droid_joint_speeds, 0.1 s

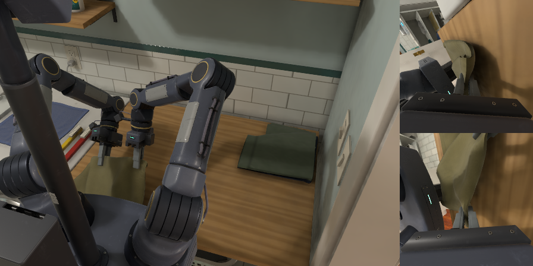R joints -12 59 31 93 -27 69 -30, 337 50 115, -43 0 -90, 90 -1 -43, 8. L joints 18 63 14 82 -20 91 84, 359 210 51, -80 -15 -58, 59 -41 -70, 9. Torso joints 594. Base. Camera -374 -408 927, 73 24 -64, 31 -95 -1

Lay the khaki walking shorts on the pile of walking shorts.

[-0.02, -0.04, -0.01, 0.05, -0.01, -0.07, 0.06, 0.96, 0.09, -0.32, 0.15, 0.36, -0.16, -0.32, 0.36, 0.93, 0.004, 0.000, 0.000, 0.00]
